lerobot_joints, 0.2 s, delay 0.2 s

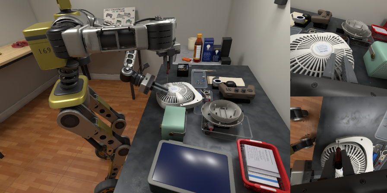R joints 90 22 -96 89 -88 85 -25, 458 -56 905, -2 0 -100, 100 4 -2, 14. L joints 67 -5 -116 97 -7 -76 -75, 401 -174 839, 80 -46 -38, -50 -87 0, 15. Torso joints 390. Base. Camera 184 -796 1271, 15 81 -57, 97 -24 -8
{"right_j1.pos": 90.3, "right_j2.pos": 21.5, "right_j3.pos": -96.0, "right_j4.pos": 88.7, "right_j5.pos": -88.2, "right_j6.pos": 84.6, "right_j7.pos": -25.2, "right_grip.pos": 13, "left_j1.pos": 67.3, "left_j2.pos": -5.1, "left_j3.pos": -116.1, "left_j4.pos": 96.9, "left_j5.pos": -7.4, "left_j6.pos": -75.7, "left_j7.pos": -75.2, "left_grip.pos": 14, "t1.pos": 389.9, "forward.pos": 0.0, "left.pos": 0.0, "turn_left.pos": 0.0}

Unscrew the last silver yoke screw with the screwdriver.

{"right_j1.pos": 90.3, "right_j2.pos": 21.4, "right_j3.pos": -96.0, "right_j4.pos": 88.8, "right_j5.pos": -88.2, "right_j6.pos": 84.8, "right_j7.pos": 30.9, "right_grip.pos": 0, "left_j1.pos": 67.1, "left_j2.pos": -4.8, "left_j3.pos": -116.2, "left_j4.pos": 96.2, "left_j5.pos": -6.1, "left_j6.pos": -74.6, "left_j7.pos": -75.3, "left_grip.pos": 14, "t1.pos": 389.2, "forward.pos": 0.1, "left.pos": 0.0, "turn_left.pos": 0.0}
